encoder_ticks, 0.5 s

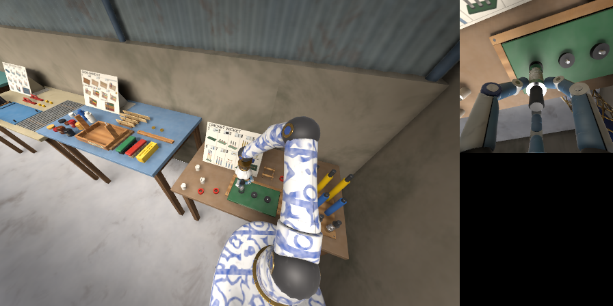R joints 10 53 28 107 -43 33 -158, 493 89 124, -2 0 -100, -91 -41 2, 31, tips 0 -23 146, 20 11 146, -21 12 146. Torso joints 576. Base. Camera 19 153 918, 66 2 -75, 2 -100 0
2167,2647,2366,3261,1557,2423,247,31,0,-23,146,20,11,146,-21,12,146,576,0,0,2048

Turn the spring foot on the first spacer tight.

2109,2625,2291,3261,1663,2389,552,13,0,-1,136,-5,-2,131,5,-4,131,576,0,0,2048
